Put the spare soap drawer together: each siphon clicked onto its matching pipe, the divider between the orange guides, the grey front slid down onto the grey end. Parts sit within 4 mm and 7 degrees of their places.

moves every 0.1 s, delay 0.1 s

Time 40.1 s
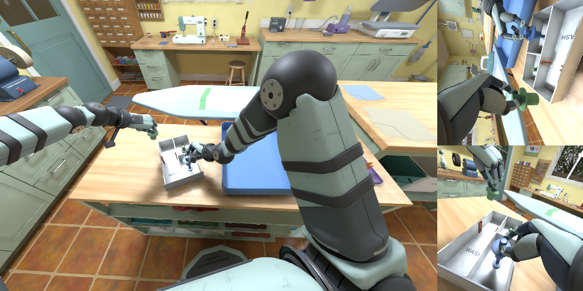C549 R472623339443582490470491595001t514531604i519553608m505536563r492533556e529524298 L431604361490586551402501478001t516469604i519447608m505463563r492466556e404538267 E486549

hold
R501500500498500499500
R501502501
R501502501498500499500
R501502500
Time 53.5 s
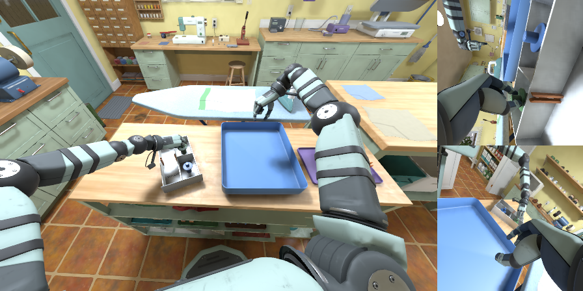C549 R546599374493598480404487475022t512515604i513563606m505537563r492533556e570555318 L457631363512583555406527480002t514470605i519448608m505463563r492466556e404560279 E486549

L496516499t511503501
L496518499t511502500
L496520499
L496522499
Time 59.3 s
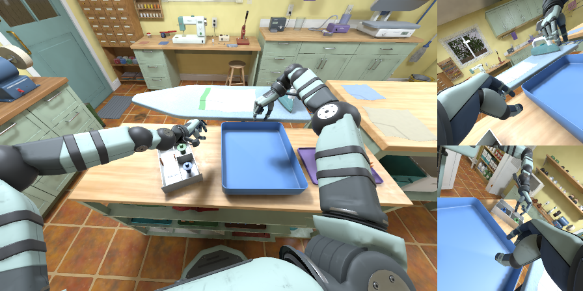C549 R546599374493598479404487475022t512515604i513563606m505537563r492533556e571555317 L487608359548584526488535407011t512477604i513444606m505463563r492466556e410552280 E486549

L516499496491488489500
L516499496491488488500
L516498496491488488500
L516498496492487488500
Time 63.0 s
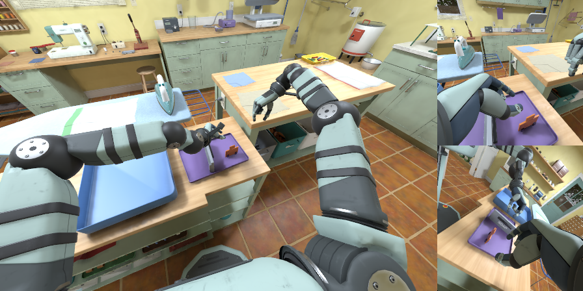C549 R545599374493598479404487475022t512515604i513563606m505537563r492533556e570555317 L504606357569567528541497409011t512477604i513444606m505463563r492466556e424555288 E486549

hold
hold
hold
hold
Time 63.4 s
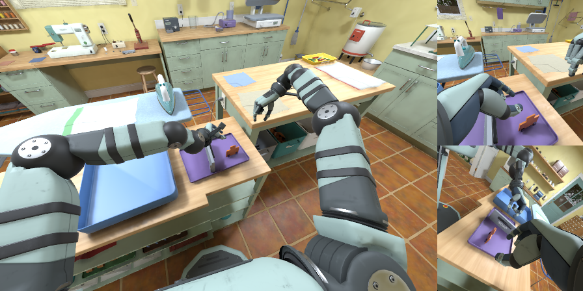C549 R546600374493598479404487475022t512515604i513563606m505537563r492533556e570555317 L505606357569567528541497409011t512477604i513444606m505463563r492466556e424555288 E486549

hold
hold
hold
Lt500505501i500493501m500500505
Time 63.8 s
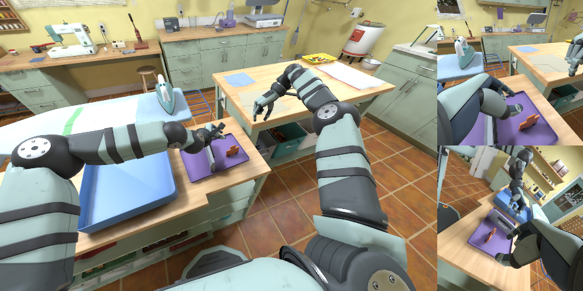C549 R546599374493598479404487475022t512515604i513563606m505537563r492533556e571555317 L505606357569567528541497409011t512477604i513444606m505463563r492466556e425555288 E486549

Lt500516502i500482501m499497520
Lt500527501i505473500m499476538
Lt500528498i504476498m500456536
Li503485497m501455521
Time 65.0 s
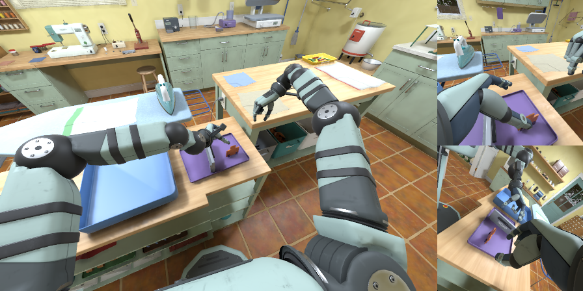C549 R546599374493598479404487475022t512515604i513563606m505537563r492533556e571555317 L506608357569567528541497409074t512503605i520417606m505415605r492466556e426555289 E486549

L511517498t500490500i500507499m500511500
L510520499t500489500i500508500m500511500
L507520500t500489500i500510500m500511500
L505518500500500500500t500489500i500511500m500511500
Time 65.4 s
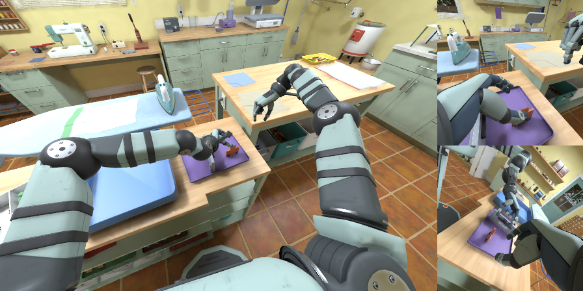C549 R546600374493598479404487475022t512515604i513563606m505537563r492533556e570555317 L511615357569567528540498408050t512491605i520428605m505429605r492466556e430560291 E486549

L503515500t500492500i500511500
L502512500t500497500i500505500m500505500
L501507499i500502500m500502500
L500503499t501491498i500505499m500506499r500500499
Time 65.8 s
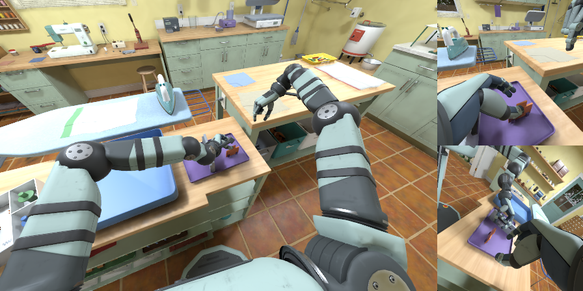C549 R546600374493598479404487475022t512515604i513563606m505537563r492533556e570555317 L513622357569567528540498408029t512481605i520439605m505439605r492466556e432564293 E486549

Lt500499500i500502500m500502500r500501500
Lt501492498i500505499m500504499r500500499
Lt500503500i500500501m500499500r500500501
hold
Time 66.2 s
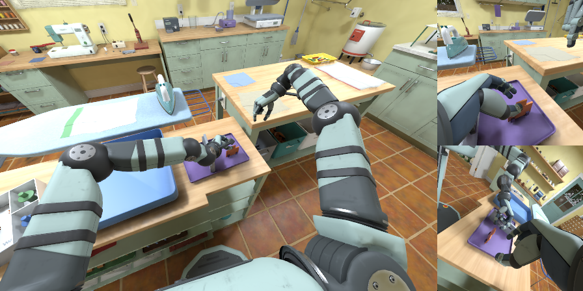C549 R546599374493598479404487475022t512515604i513563606m505537563r492533556e570555317 L513623357569567528540498408019t513475604i520444605m505444605r492466555e433564293 E486549

Lt500504501i500498500
Lt500502501
hold
L501502500
L503507502
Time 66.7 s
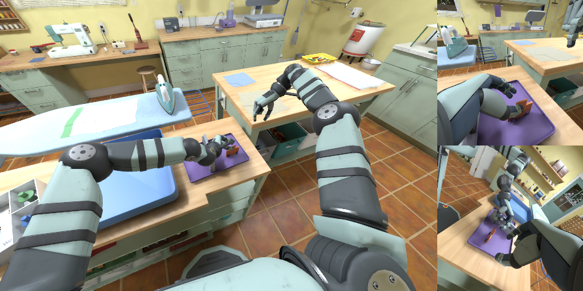C549 R546599374493598479404487475022t512515604i513563606m505537563r492533556e570555317 L513623357569567528540498408024t513479604i520442605m505442605r492466556e433564293 E486549

L505510503
L506510503
L505509502
L505508500
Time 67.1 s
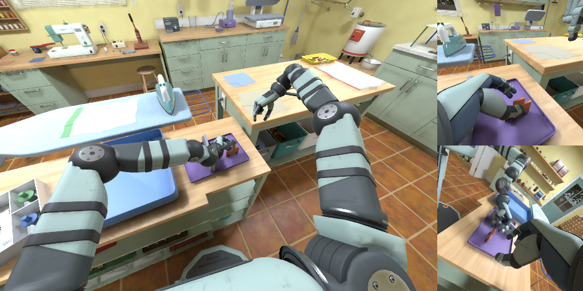C549 R546599374493598479404487475022t512515604i513563606m505537563r492533556e570555317 L515626359569567528540498408024t513479605i520442605m505442605r492466556e435567294 E486549

L503505500
hold
hold
Lt500498500i499501500m499500500
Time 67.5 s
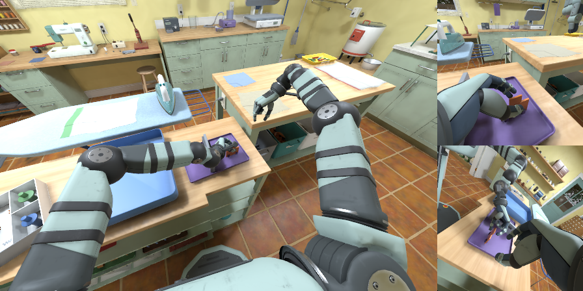C549 R546599374493598479404487475022t512515604i513563606m505537563r492533556e570555317 L517630360569567528540498408024t513479605i520442605m505442605r492466556e437569294 E486549

Lt500494500i499503500m498503500
Lt500494500m498504500
Lt500493500i499503500m499504500
Lt501493499i499503500m500504499
Lt501492499i500503500m500505499
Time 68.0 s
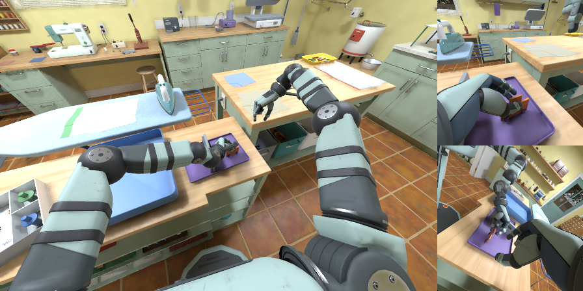C549 R546599374493598479404487475022t512515604i513563606m505537563r492533556e570555317 L517630360569567528540498408014t513472605i519445605m503446605r492466556e437569294 E486549

Lt501493499i500503500m500505499
Li500504500m500504499
Li500504499m500505498
Lt500497499i499505499m500505498
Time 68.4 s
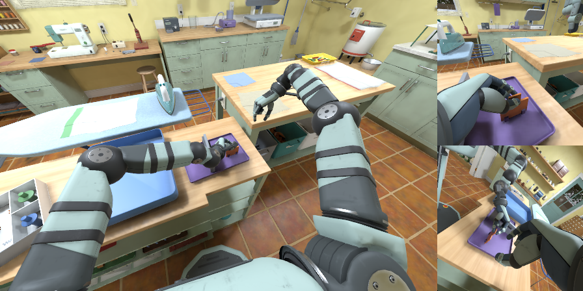C549 R546599374493598479404487475022t512515604i513563606m505537563r492533556e570555317 L517630360569567528540498408003t514465604i518449605m503451604r492466556e437569294 E486549

Lt500496499i499505499
Lt500494498
Lt500492498i500506498
L499499498500500501500t500491497
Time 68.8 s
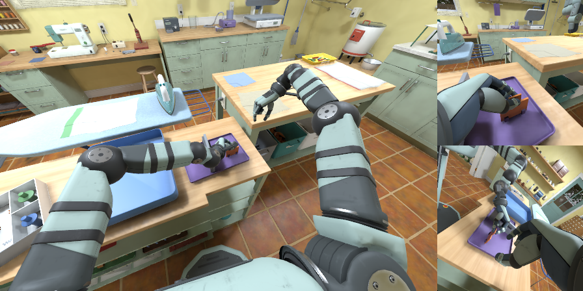C549 R546599374493598479404487475022t512515604i513563606m505537563r492533556e570555317 L517630360569567528540498408000t514466604i518452605m503453603r492466556e437569294 E486549

Rt500497501i500504501m500500504 Lt499490497
Rt500489501i501512501m499504518
Rt500481500i504519500m499522536
Rt500479498i504520498m500544537
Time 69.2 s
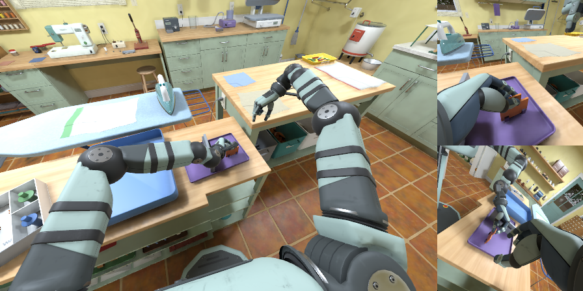C549 R546599374493598479404487475033t512509605i514572607m504537574r492533556e570555317 L517630359568567528540498408000t513465604i518452605m503453603r492466556e437568294 E486549

Rt500484498i504512498m501545524
Ri504507498m501533507
Rm501516500
hold
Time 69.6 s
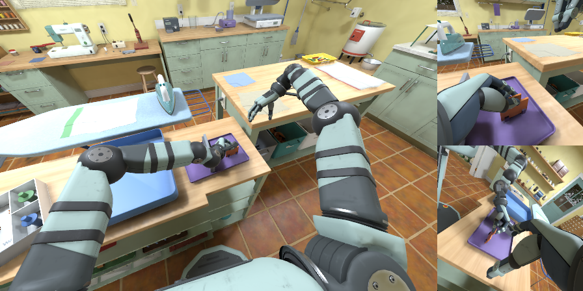C549 R546599374493598479404487475081t512490603i519588605m505585606r492533556e570555317 L517630359568567528540498408000t513465604i518452605m503453603r492466556e438568294 E486549

hold
Ri500497501m500499500 L500492499
Rt500504501i500492501m500496500 L500484500
Rt500507501i500489501m500492500 L500477500e498493499
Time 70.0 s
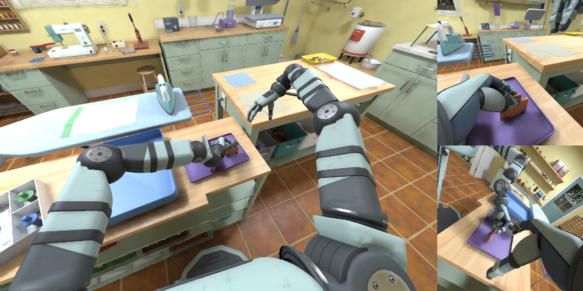C549 R546600374493598479404487475081t512490603i520588605m505588605r492533556e570555317 L517628359568567528540498408000t513465604i518452605m503452604r492466556e438568294 E486549

Rt500510501i500489500m500490500 L499474499e497490498
Rt500510500i500490500m500489500 L499467498
Rt500511500i500490500m500489500 L497460499
Rt500511500i500489500m500489500 L485460501500501500500
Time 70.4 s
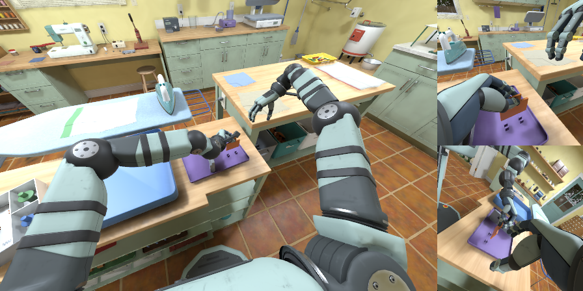C549 R546599374493598479404487475061t512501604i520573605m505576605r492533556e570555317 L517615360568567528540498408000t513465604i518452605m503452604r492466556e437562293 E486549

Rt500511500i500490500m500489500 L470464505500503500500
Rt500511500i500495500m500495500 L456479507500505499500
R496499497t500504500i500497500m500495500 L448493509500506499500
R489501495t500503500m500496500 L444500510500506500500e457510484
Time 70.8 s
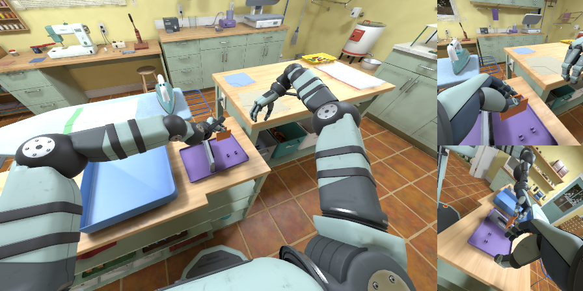C549 R546599374493598479404487475038t512514605i520563605m505566605r492533556e570555317 L503604362570567525535498406000t513465604i518452605m503452604r492466556e426554289 E486549

R480502492t501502500i500498500m500498500 L444501510501506500500
R471503489t501514498i499492499m500493498r500501498 L444501510501506500500
R464504487t500502500i500499500m500499500r500501500 L444501509500506500500
R458505487 L445501509500506500500
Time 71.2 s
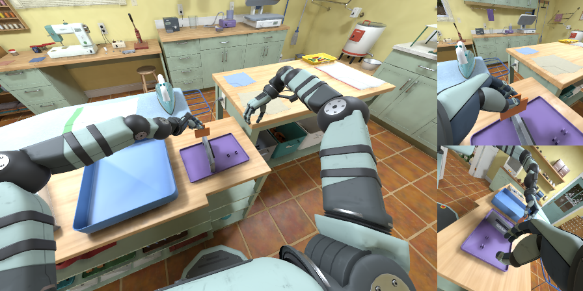C549 R538601372493598479404488475030t513518604i520560605m505562605r492534555e571551316 L483604366572567519528498404000t513465604i518452605m503452604r492466556e409558281 E486549

R454506487r500500501 L446501509500506500500
R452506486i500502500 L451501509500506500500
R453506485 L457501507500505500500
R454506485 L467500505500503500500
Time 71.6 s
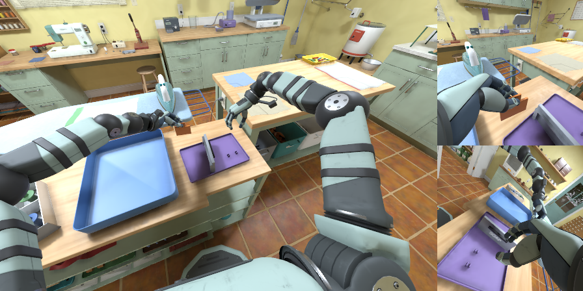C549 R517604366493598479404488475031t512517605i520561605m505561605r492534555e569548315 L459605371573567512518498402000t513465604i518452605m503452604r492466556e402560275 E486549

R454506486 L477499503500502500500
R456509486 L488499501
R461513487
R474521491
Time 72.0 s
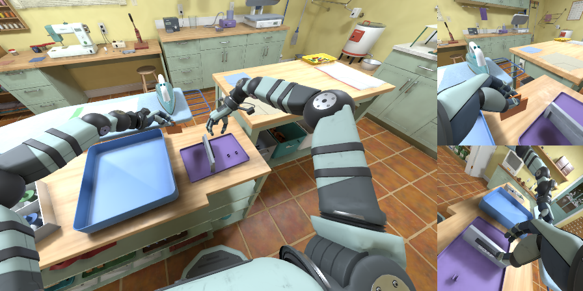C549 R498608360493598479404488475032t512517605i520562605m505561605r492534555e562547317 L450605372574567510515498401000t513465604i518452605m503452604r492466556e400560274 E486549

R488526494
R497525496
R500519497501500500500
R501510498
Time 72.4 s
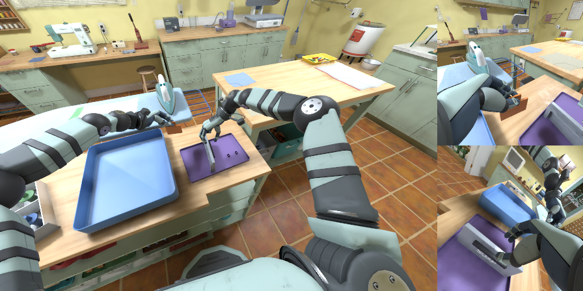C549 R493617358493598479404488475032t512517605i520562605m505561605r492534555e559552318 L450605372574567510515498401000t513465604i518452605m503452604r492466556e400560274 E486549

hold
L500499499
R500499499
hold
hold
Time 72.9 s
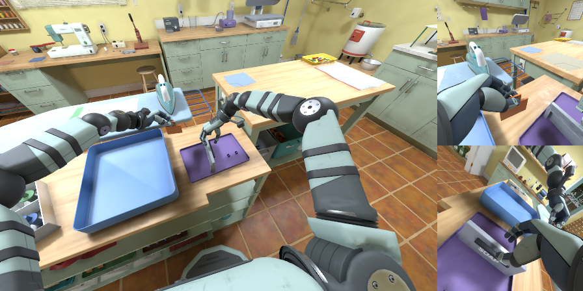C549 R493620358493598480404488475032t512517605i520562605m505561605r492534555e559553319 L450605372574567510516498401000t513465604i518452605m503452604r492466556e400560274 E486549

hold
hold
R501499499
R502499500 L501499499
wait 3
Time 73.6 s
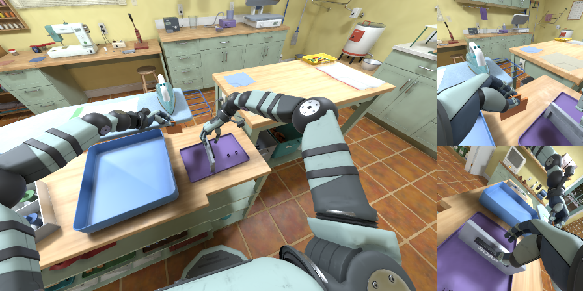C549 R493620358493598480404488474032t512517605i520562605m505561605r492534555e559553319 L450605372574567510515498401000t513465604i518452605m503452604r492466556e400560274 E486549

R498507496 L501499498
R496514494500500501500
R497517494
R499514496
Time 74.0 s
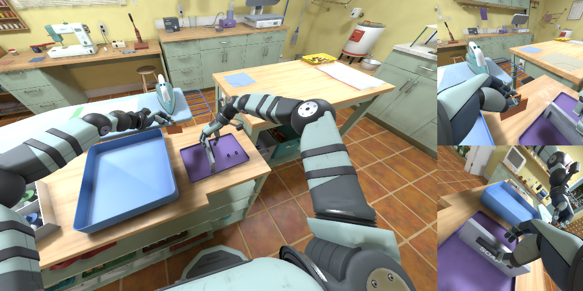C549 R492623357493598480404488474032t512517605i520562605m505561605r492534555e558555319 L450605372574567510515498401000t513465604i518452605m503452604r492466556e400560274 E486549

R500508497
hold
hold
hold
Rt501508501i499497501m498496501
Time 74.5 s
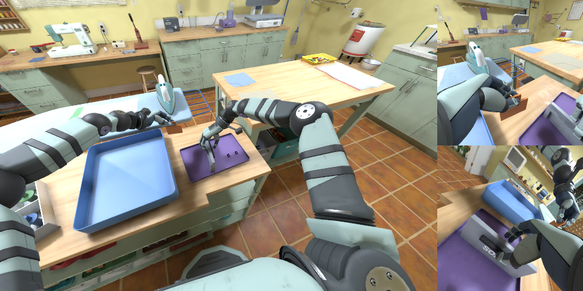C549 R492627357492598480404487474032t512517605i520562605m505561605r492534555e558556320 L450605372574567510515498401000t513465604i518452605m503452604r492466556e400560274 E486549

hold
Rt501509500i499497500m498495500
Rt501511499i500496500m499494499
Rt501512498i500496500m500494499
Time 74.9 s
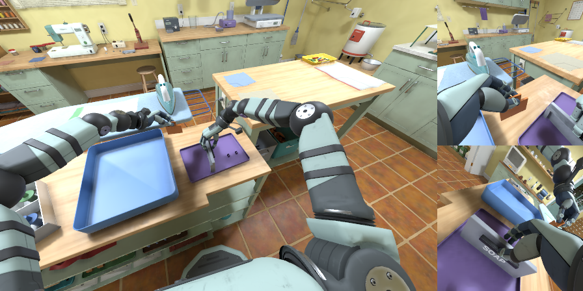C549 R492627357492598480404487474020t513526605i519558606m503557606r492534555e558556320 L450605372574567510516498401000t513465604i518452605m503452604r492466556e400560274 E486549

Rm500494499
R501500499t501507499i499495500m500494499
Rt501509497i499495499m500494498
Rt500511496i499494499
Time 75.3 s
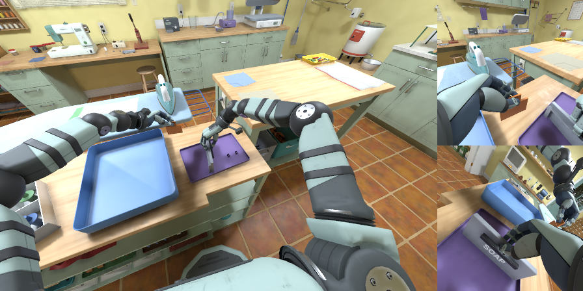C549 R492627357492598480404487474009t514533605i518554606m503553606r492534555e558556320 L450605372574567510516498401000t513465604i518452605m503452604r492466556e400560274 E486549

Rt499511496i500493498
Rt499512496
Rt499513495
R500498499t498514495i499494499
R500492499
R500485498
R501479498
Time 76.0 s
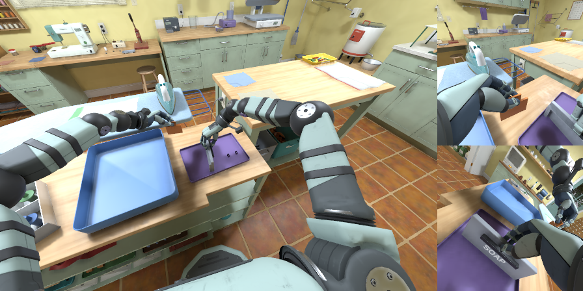C549 R492625357493598480404487475007t513534604i518554607m503554606r492534555e558556319 L450605372574567510516498401000t513465604i518452605m503452604r492466556e400560274 E486549

R501475498
R501469498
R501463498
R505462498500502500500
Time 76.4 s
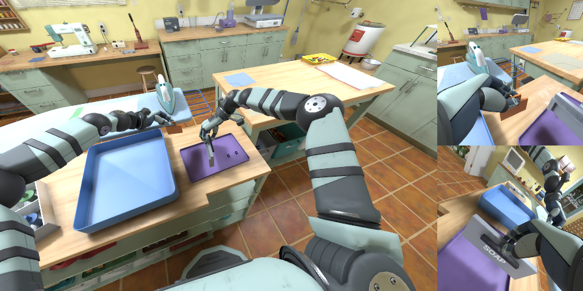C549 R492616357492598480404487475007t513534604i518554607m503554606r492534555e560550318 L450605372574567510515498401000t513465604i518452605m503452604r492466556e400560274 E486549

R510466497500505500500
R511477496500511500500e520491493
R510489496499516500500 L501499499
R510495497499518500500
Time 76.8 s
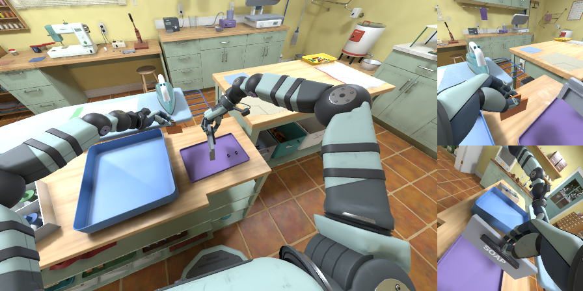C549 R495602356491598481402488483007t513534604i518554607m503554606r492534555e566543314 L450605372574567510515498401000t513465604i518452605m503452604r492466556e400560274 E486549

R510496497500518500500
R510497497500518500500
R511498496500518500500
R511498496500518500500
